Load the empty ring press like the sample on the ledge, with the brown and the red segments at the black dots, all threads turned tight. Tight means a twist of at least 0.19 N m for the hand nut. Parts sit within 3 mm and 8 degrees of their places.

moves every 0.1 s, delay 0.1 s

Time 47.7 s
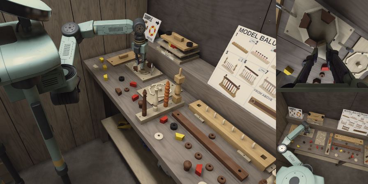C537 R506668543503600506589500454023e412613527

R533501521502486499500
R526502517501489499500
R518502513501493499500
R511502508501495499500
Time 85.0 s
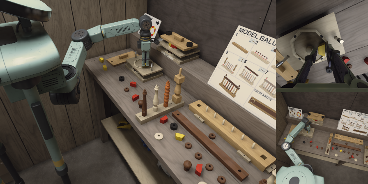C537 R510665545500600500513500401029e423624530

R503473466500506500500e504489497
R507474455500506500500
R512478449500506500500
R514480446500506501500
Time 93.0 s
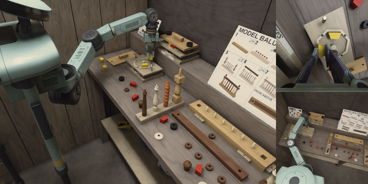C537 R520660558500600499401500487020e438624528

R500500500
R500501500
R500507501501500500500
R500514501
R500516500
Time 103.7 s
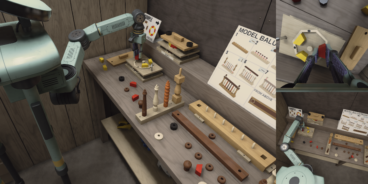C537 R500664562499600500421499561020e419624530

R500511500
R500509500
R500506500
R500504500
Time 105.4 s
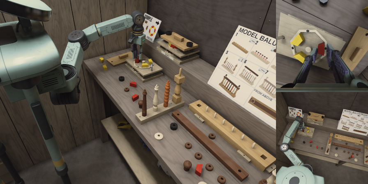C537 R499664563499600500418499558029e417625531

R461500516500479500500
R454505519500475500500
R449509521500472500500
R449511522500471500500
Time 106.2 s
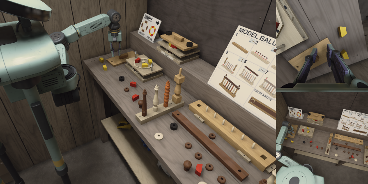C537 R461668579500600500401500489029e389626526

R457510518500476501500
R464508515500480501500
R471506512500484500500
R481504508501490500500
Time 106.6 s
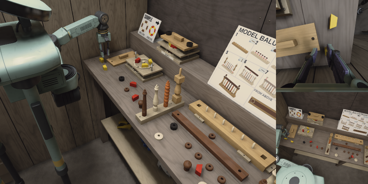C537 R442673586500600500411500455029e380628523

R489503505501494500500
R495501502
hold
hold
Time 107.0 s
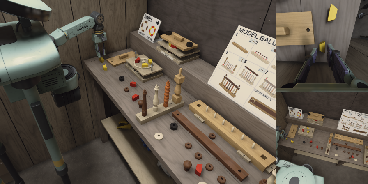C537 R437674589500600501416500446029e377629522

hold
R501508500499500500500
R500515500499501500500
R500518500
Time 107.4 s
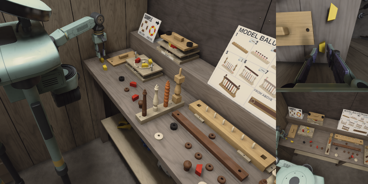C537 R437676589500600500416500446029e378629522

R500516500
R500512500
R500509500
R500505500
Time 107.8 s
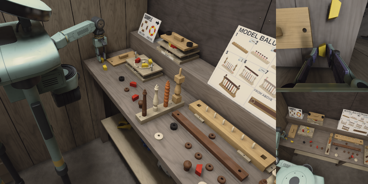C537 R436682589500600500415500447029e377632522

hold
hold
R500500500500500500471
hold
hold
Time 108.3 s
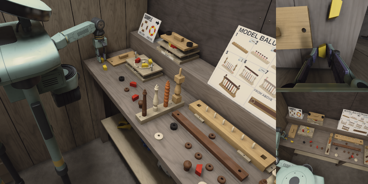C537 R437683589500600500415500447029e377633522

hold
hold
hold
hold
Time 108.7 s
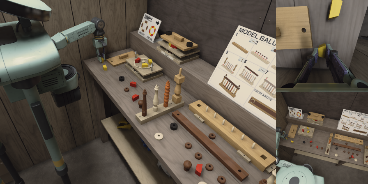C537 R437683589500600500415500447020e377633522

hold
hold
hold
R500493500
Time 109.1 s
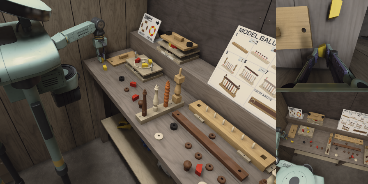C537 R437683589500600500415500447020e377633522

R502484499
R509478495500502500500
R518478490500504500500
R530479484499506501500
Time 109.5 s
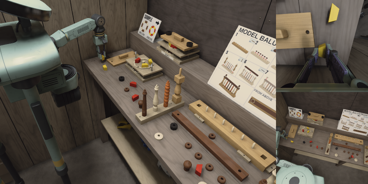C537 R439676587500600500414500448020e378630522

R538481478499508501500
R545484475500509500500
R547486474500509499500
R549486472500509499500
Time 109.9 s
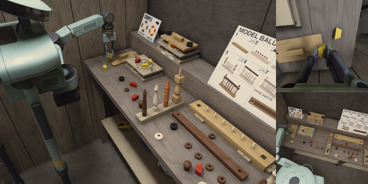C537 R456669578499600500409499458020e384626524

R549488472499510500500
R548488473500510500500
R548489474500509500500
R547490474500509499500
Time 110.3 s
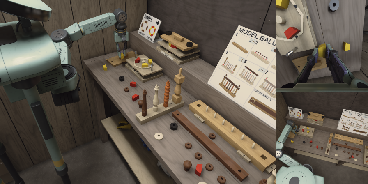C537 R474664568499600500405499470020e396622527

R543493476500509499500
R536496480500508500500
R528498485499505500500
R519500489499503499500
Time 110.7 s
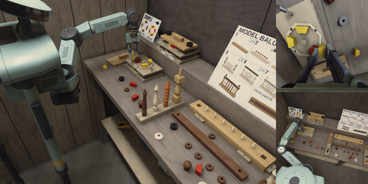C537 R492661558499600500402499483020e409620529

R512501493500502499500
hold
hold
hold
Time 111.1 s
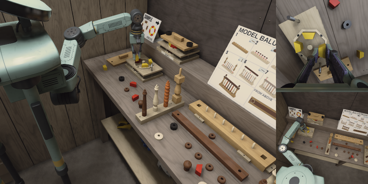C537 R498661555500600500401500486020e414620529

R500504500500501500500
R500508500
R500511500
R501512500
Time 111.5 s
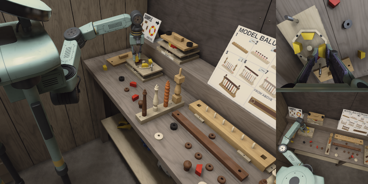C537 R498663555500600500401500487020e414621529

R501512500
R502510500
R501508501
R501506500
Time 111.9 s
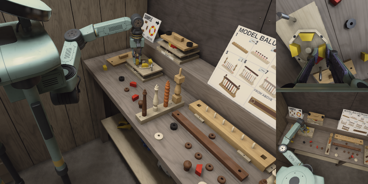C537 R499668555500600500401500487020e413623530

R500505500
R500504500
hold
hold
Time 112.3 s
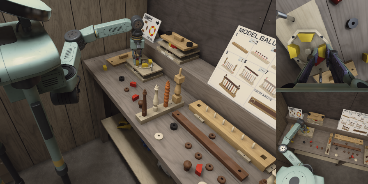C537 R499670555500600500401500487020e413624530

R500501500500500500510
R500501500500500500509
hold
hold
R500498500
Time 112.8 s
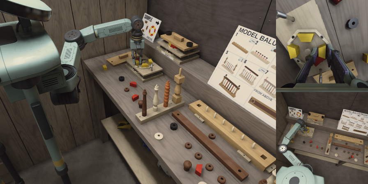C537 R499670555500600500401500487029e413625530

R500492500
R500486498500499500500
R498484491500494500500
R497487482500488500500
